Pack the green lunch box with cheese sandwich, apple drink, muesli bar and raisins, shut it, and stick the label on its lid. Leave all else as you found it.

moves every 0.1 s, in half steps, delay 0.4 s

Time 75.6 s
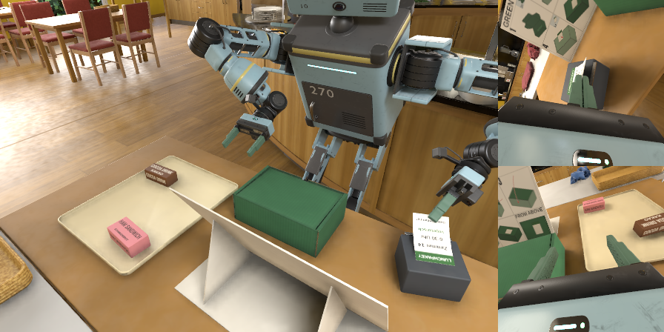C533 R483622471442536427422501563090e461553534 L597625395428546448513582556000e700576461

L402486541500514500500
L399500543500514500500
L398504546498514501500
L399504548500514500500
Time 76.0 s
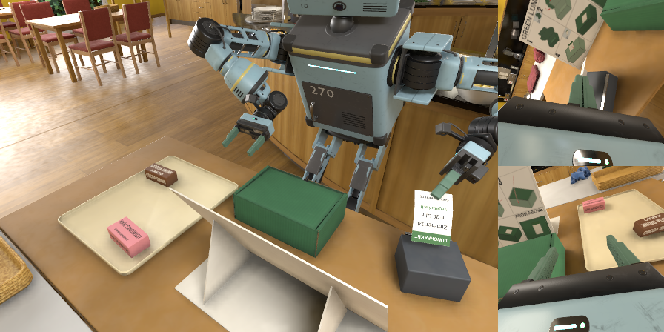C533 R483622471441536427422501563090e461553534 L591611398426547451515582556000e698574457

L399506548500516500500
L396506547500516500500e414506429
L398506546500514500500e407502434
L400504545500514500500e404504442
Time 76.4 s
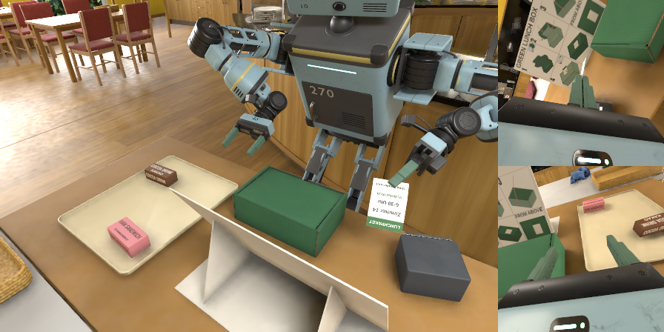C533 R483622470441536427422501563090e461553534 L569611408421546459520582553000e685576441

L399506548500514500500e400506448
L399504548500514500500
L401502544500514500500
L407504542500514500500
